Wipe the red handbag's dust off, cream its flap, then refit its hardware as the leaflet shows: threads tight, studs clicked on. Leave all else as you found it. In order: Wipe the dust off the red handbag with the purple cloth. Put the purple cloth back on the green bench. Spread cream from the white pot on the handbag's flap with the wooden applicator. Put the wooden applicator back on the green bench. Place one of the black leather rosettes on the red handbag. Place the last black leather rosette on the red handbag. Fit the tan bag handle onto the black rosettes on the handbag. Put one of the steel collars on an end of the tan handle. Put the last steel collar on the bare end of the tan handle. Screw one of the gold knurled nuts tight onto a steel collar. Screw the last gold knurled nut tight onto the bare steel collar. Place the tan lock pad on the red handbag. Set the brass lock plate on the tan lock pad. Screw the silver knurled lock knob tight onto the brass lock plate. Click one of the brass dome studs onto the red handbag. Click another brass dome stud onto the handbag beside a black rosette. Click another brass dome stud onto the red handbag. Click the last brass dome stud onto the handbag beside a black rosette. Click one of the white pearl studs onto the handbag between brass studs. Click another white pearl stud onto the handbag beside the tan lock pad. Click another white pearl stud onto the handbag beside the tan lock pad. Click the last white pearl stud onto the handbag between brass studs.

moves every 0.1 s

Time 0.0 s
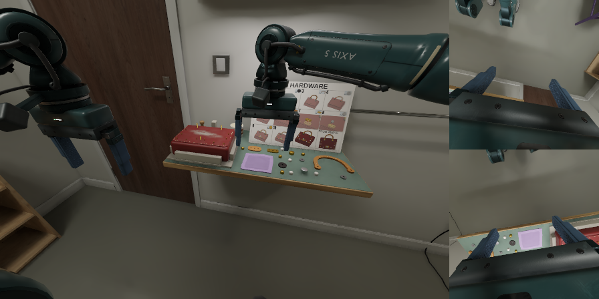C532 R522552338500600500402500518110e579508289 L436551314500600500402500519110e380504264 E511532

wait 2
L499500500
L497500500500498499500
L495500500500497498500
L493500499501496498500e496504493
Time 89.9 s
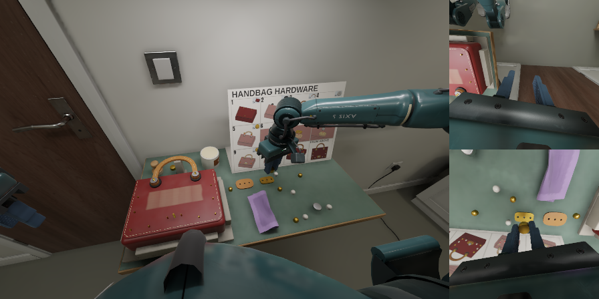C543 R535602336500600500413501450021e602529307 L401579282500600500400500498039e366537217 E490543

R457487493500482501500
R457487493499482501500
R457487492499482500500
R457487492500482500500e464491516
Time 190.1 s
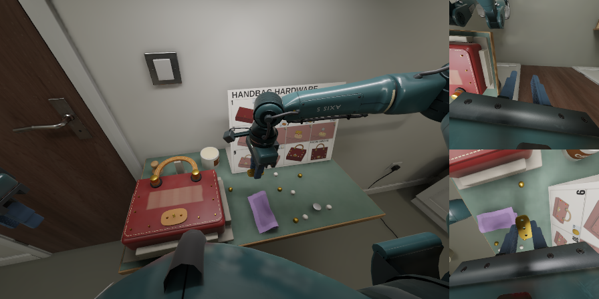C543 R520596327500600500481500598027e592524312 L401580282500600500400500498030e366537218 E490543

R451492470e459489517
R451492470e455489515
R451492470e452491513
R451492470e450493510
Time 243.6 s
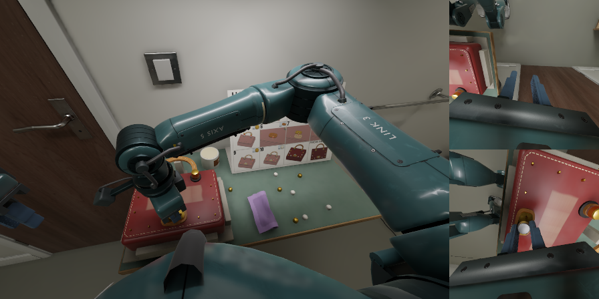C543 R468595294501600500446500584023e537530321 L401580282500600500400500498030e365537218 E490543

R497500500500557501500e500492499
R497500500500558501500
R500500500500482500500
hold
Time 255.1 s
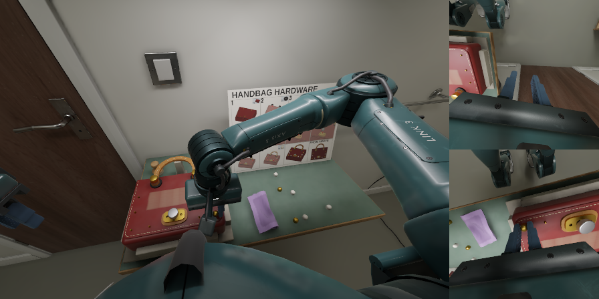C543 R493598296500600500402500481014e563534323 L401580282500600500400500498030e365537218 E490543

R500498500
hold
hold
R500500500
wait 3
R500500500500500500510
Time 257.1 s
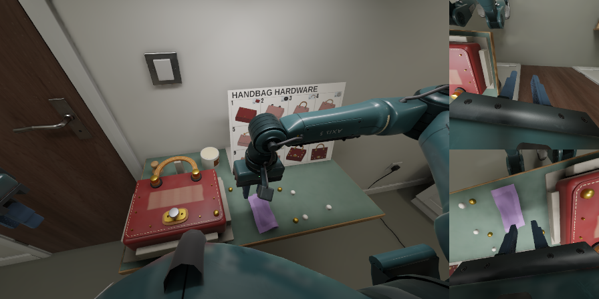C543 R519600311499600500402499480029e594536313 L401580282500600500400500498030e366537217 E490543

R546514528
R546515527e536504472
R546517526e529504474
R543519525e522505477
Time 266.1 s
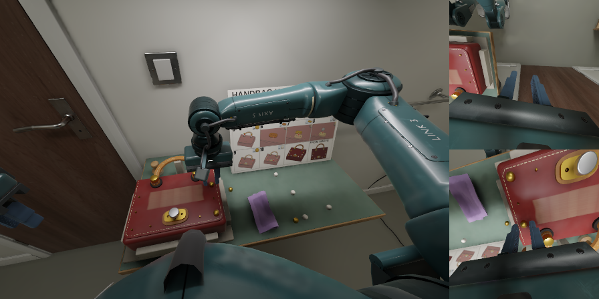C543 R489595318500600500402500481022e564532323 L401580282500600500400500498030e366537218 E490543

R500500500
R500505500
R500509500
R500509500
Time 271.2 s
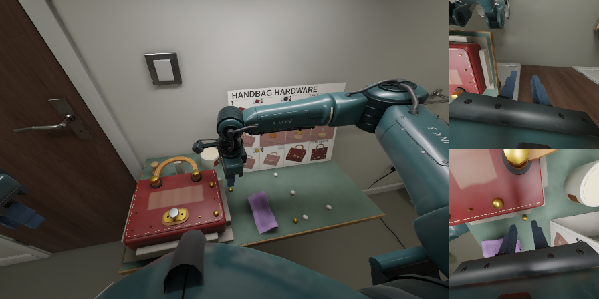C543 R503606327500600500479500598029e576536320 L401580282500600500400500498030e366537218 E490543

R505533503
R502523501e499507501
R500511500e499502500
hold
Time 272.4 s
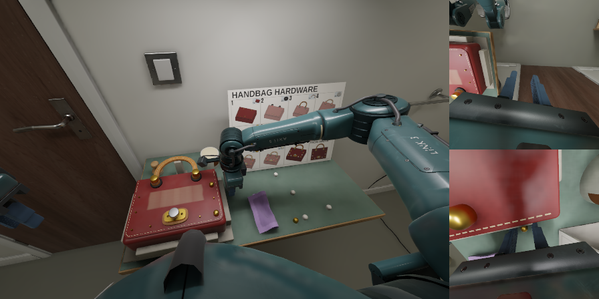C543 R503619327500600500481500598029e576543321 L401580282500600500400500498030e366537218 E490543

hold
R500500500500500500471
hold
hold
hold
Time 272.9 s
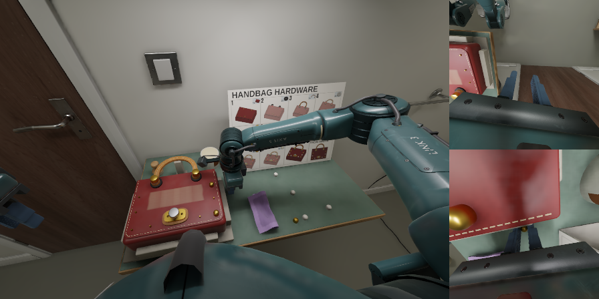C543 R504619327500600500481500598015e576543321 L401580282500600500400500498030e366537218 E490543

hold
hold
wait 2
R500485500
R500469500
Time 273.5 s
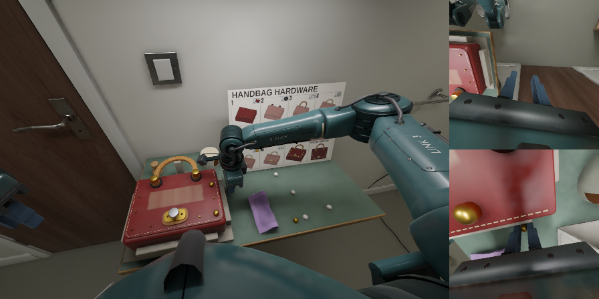C543 R504617327500600500481500598014e576542320 L401580282500600500400500498030e366537217 E490543

R499455500
R498450499
R491449495500498500500
R483456489500496500500
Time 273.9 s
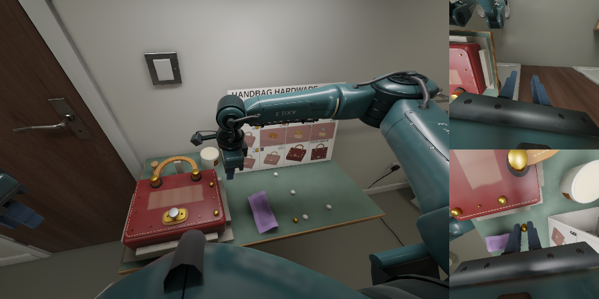C543 R501595326500600500479500598014e577533320 L401580282500600500400500498030e365537218 E490543

R477469485500490500500e479481503
R474482483500485500500
R470491480500482500500
R466496477499481500500
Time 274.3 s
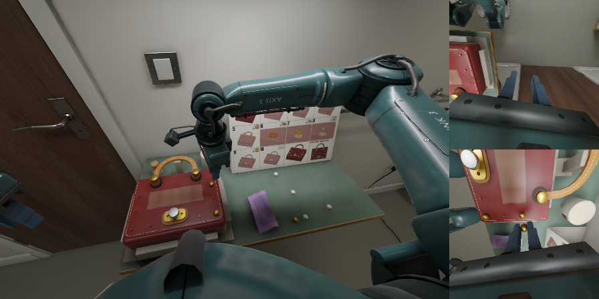C543 R490587318500600500458500591014e567527322 L401580282500600500400500498030e365537218 E490543

R463499476499481500500
R463501476500482501500
R462501475500481501500
R462501475500481501500
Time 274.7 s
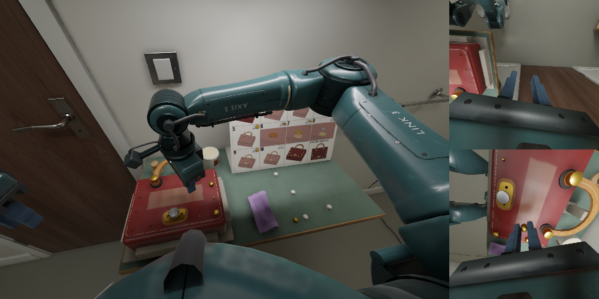C543 R474587307500600500434500576014e550527322 L401580282500600500400500498030e365537218 E490543

R462501474500482500500
R462501474500482500500
R463501475500481501500
R463501475500481501500
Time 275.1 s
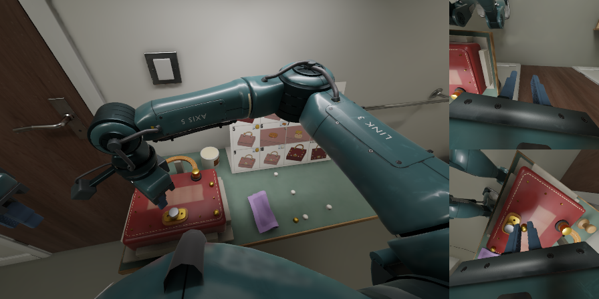C543 R458588296500600500416500555014e532529319 L401580282500600500400500498030e366537218 E490543

R463500475500482500500
R465500476500483500500
R472501481500486501500
R481501488500490501500
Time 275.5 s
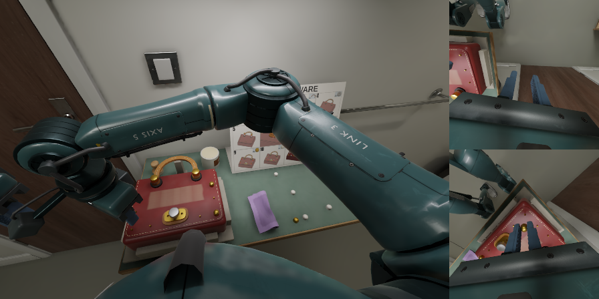C543 R445588287500600500406500535014e517530313 L401580282500600500400500498030e366537218 E490543

R490500494
R497500498500498500500
R500500500
hold
R500501500
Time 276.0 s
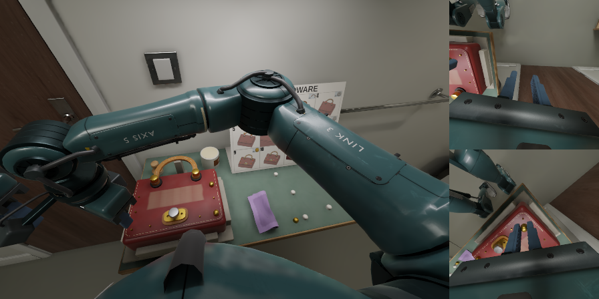C543 R444588286500600500405500532014e515530311 L401580282500600500400500498030e366537218 E490543

R501509499
R501517498
R501518498
R500515498
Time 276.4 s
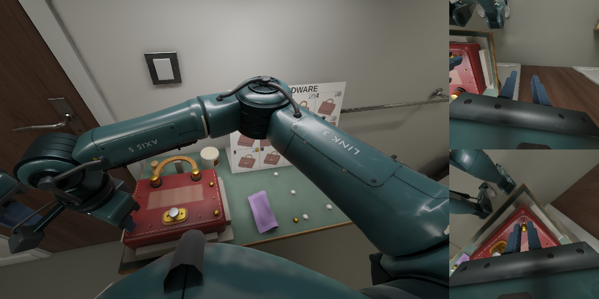C543 R444594285500600500405500532014e515533311 L401580282500600500400500498030e366537218 E490543

R500512499
R500509499
R500505500
hold
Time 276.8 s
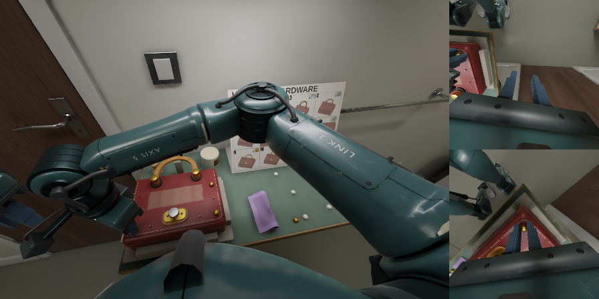C543 R444598285500600500405500532014e514534311 L401580282500600500400500498030e366537218 E490543

hold
R500503500
R500507500
R500510500
R500513500
R500513499
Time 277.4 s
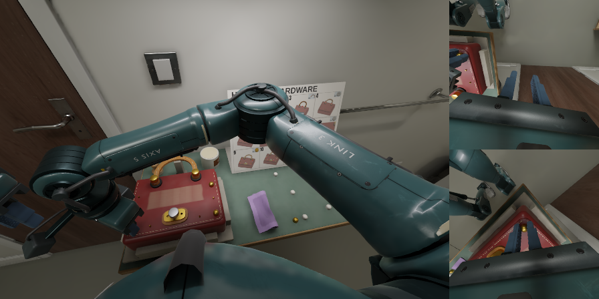C543 R444598285500600500405499532014e514535312 L401580282500600500400500498030e365537218 E490543

hold
hold
R500507500
R500502500
R500500500
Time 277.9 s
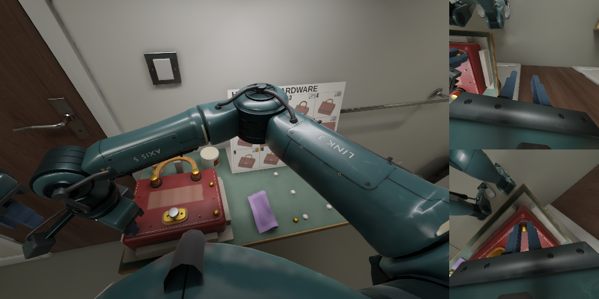C543 R444598285500600500405500532014e514535311 L401580282500600500400500498030e366537218 E490543

R500498500
hold
hold
R500500500
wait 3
R500500500500500500510
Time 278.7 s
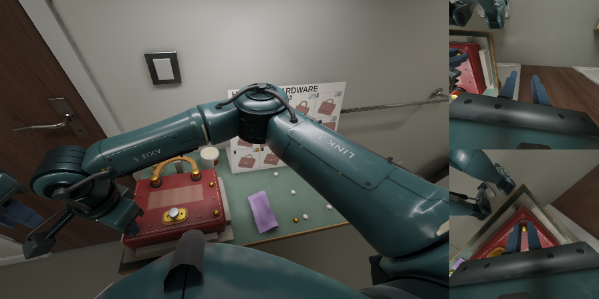C543 R444598285500600500405500532014e514535311 L401580282500600500400500498030e366537218 E490543

R500500500500500500509
hold
hold
R502494500
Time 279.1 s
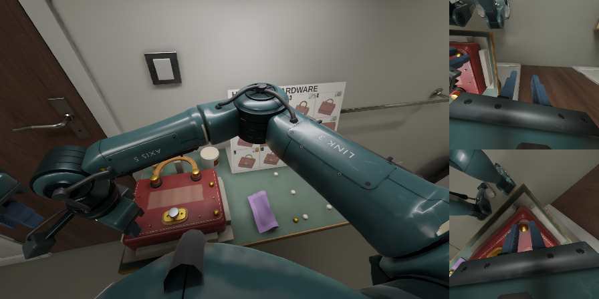C543 R444598285500600500405500532023e514535311 L401580282500600500400500498030e366537218 E490543

R505480501
R514471502500501500500
R531474504499503501500
R547484507498504501506
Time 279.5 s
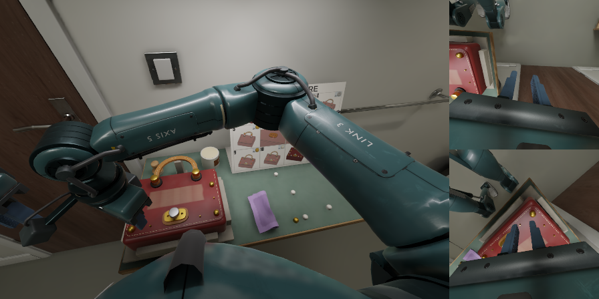C543 R453588286499600499406499534023e521530315 L401580282500600500400500498030e366537218 E490543

R555493508498504501500
R556500507498504500500
R556503507498504500500
R556504507497504500500
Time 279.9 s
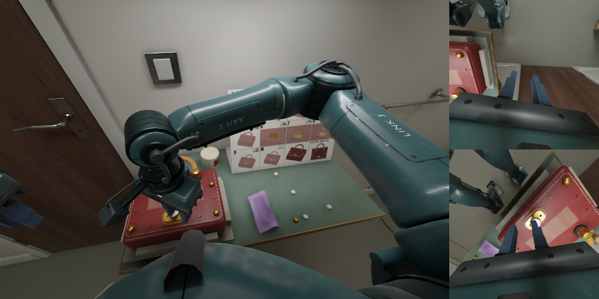C543 R477587290497600497408499540029e544529322 L401580282500600500400500498030e366537218 E490543

R556503507497504500500
R556503507498504500500
R557503507498503500500
R557504507498503500500
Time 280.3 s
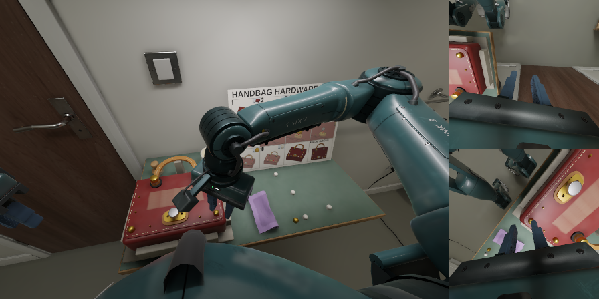C543 R500588293496600494410499545029e570531322 L401580282500600500400500498030e366537217 E490543

R557504508498504500500
R556503508498504500500
R557503507497504500500e567504463
R556503507497504501500
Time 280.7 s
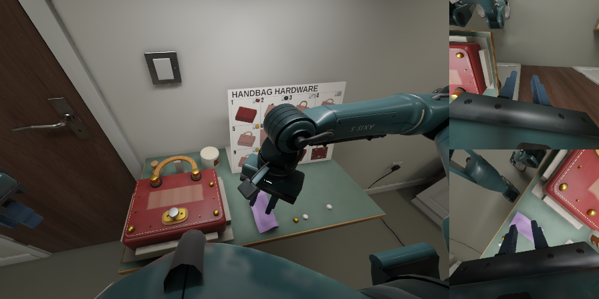C543 R521589296495600492413499549029e599534310 L401579282500600500400500498030e366537217 E490543

R556504507498504501500
R555508507498504500500
R551517507498504500500
R543529506498503500500
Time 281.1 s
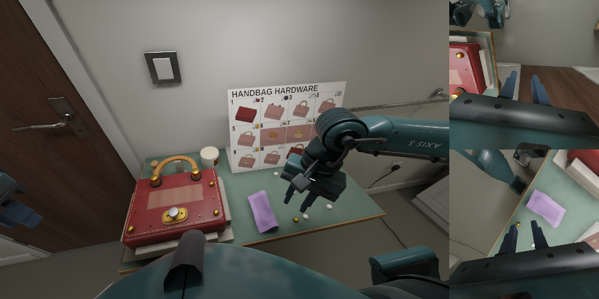C543 R543593300492599489416499554029e621538288 L401579282500600500400500498030e365537218 E490543

R530541504
R518545502
R508538501
R502525500
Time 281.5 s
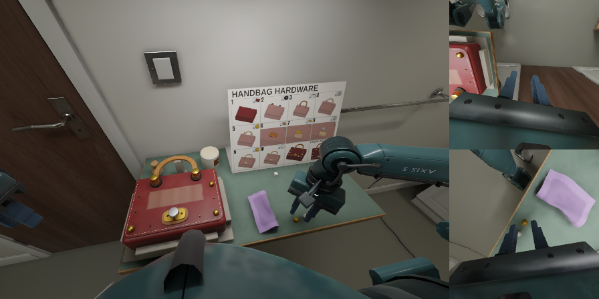C543 R552611301492599488417500555029e625542279 L401579282500600500400500498030e366537218 E490543

hold
R500503500
R500500500
hold
R499502500
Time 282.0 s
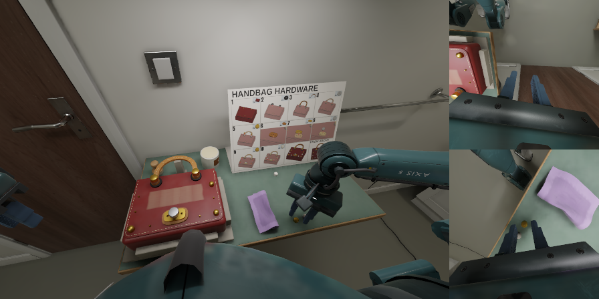C543 R552613301492599488417500555029e625543280 L401579282500600500400500498030e366537218 E490543

R499508499
R500514498
R500514499e499500503
R500511499
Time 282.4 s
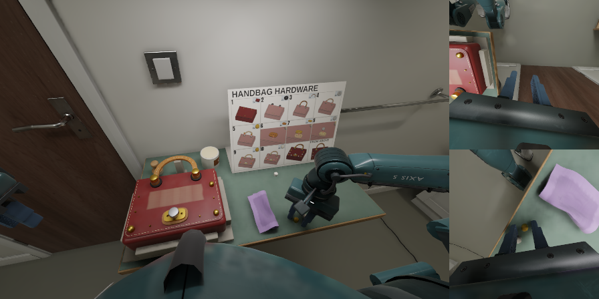C543 R552618300492599488417500555029e625544281 L401579282500600500400500498030e365537218 E490543

hold
hold
R500500500500500499471
hold
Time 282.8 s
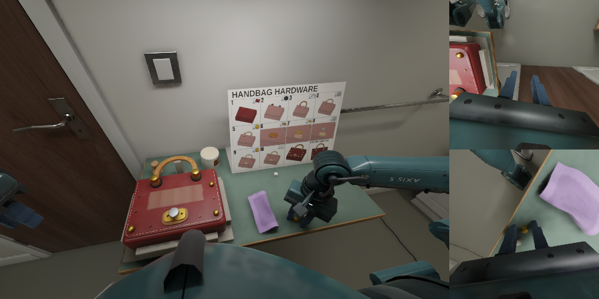C543 R552619301492599488417500555029e624544281 L401580282500600500400500498030e366537218 E490543

R500501500500500500500
hold
hold
hold
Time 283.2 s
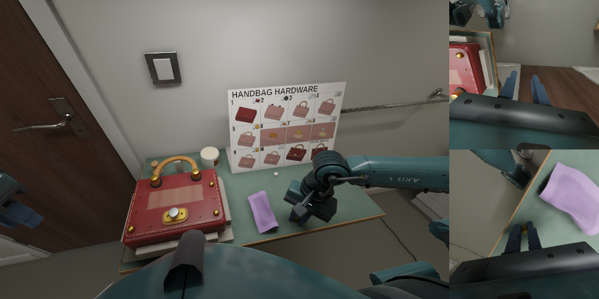C543 R552619301492599488417500555014e624544281 L401580282500600500400500498030e366537218 E490543

R500486500
R498470500
R489458501
R479456502
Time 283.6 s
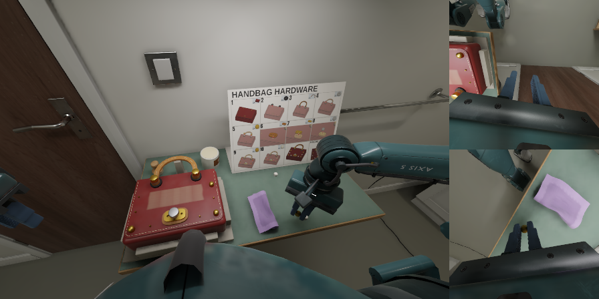C543 R549606301492599489417500556014e624542281 L401580282500600500400500498030e365537218 E490543

R466463503500498500500
R455474503500496500500e468491549
R447485503500496500500e456492554
R446492503500496500500e452494550
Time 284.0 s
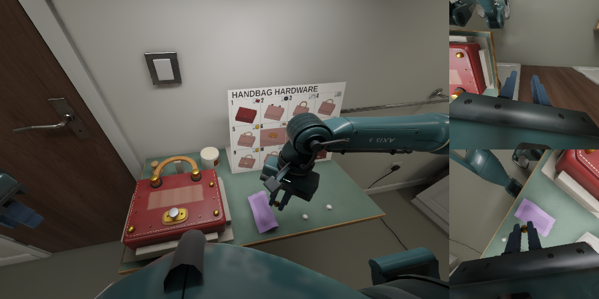C543 R530596302494599488414501551014e611539299 L401580282500600500400500498030e366537218 E490543

R445495504500496501500e448497544
R445495504500497501500e445498538
R445496503500497501500e445497532 Le500498499
R445496503500496501500e445497525
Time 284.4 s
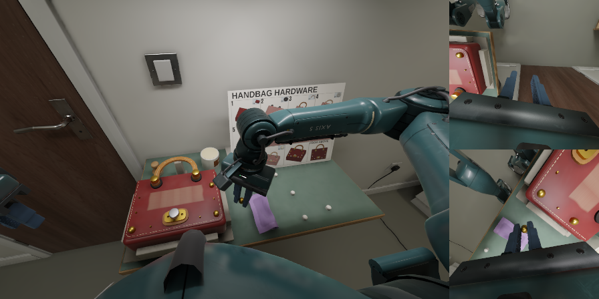C543 R507595303494599488412500547014e588538316 L401580282500600500400500498030e366537217 E490543

R445495504500496501500e444497520 Le500503500
R446495504500497500500
R446495504501497501500
R446497503501496501500
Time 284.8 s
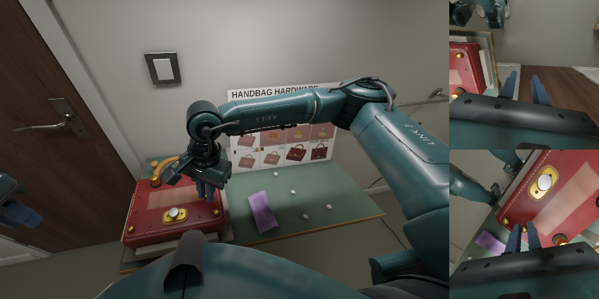C543 R484592304495599488409500542014e564536323 L401580282500600500400500498030e365537218 E490543

R445496504500496501500
R446496504500496500500
R446495504500496500500
R445495504501496501500
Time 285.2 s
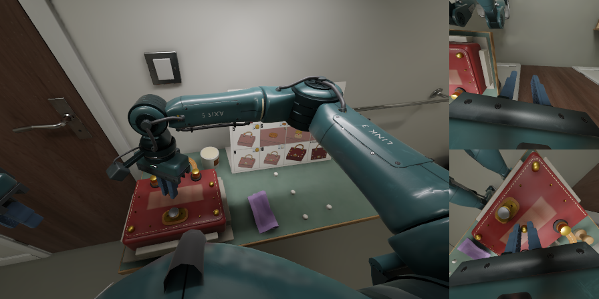C543 R461590305496599486407501537014e541536322 L401580282500600500400500498030e366537218 E490543

R447496504501497501500
R450496504501497501500
R459497504501497501500
R472498503
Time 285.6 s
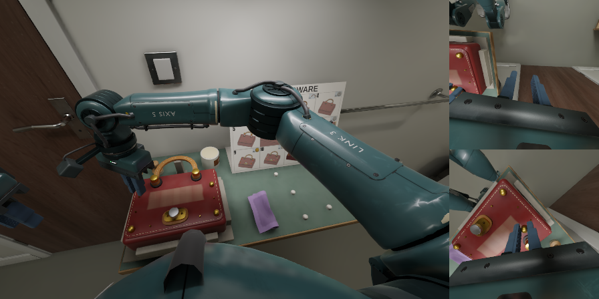C543 R442588306496599487406500533014e521536315 L401580282500600500400500498030e366537218 E490543

R486499503500499500500
hold
hold
hold
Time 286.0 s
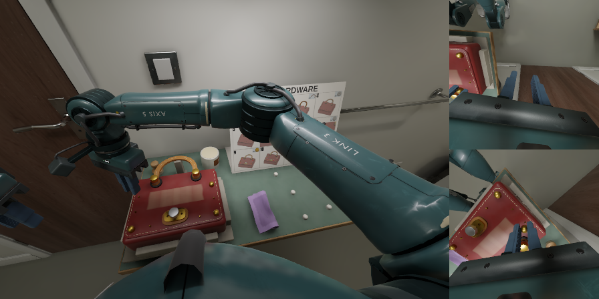C543 R439588306496599487405500532014e517536313 L401580282500600500400500498030e366537218 E490543

hold
R500509500
R499518500
R499519499
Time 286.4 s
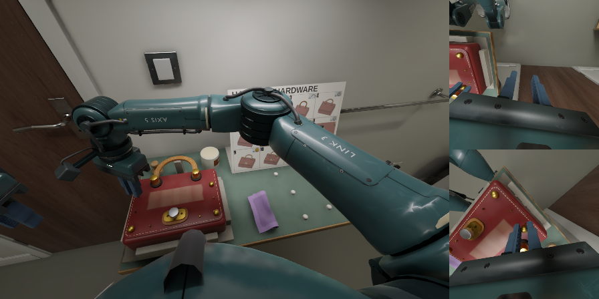C543 R439593306496599487405501532014e517537313 L401580282500600500400500498030e366537218 E490543

R500515499
R500511499
R500510500
hold
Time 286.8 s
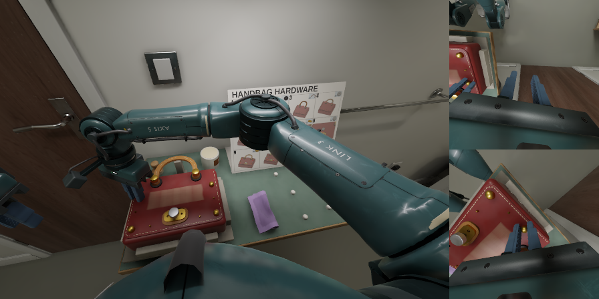C543 R439597306496599487405500532014e517540313 L401580282500600500400500498030e366537218 E490543

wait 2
R500501500
R500503500
R500507500
R500510500
R500513500500500500500
R501514500
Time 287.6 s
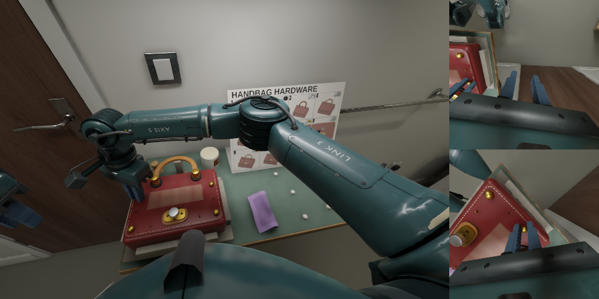C543 R439598306495599487405500532014e517541313 L401580282500600500400500498030e365537218 E490543

hold
hold
hold
R500508500
R500502500
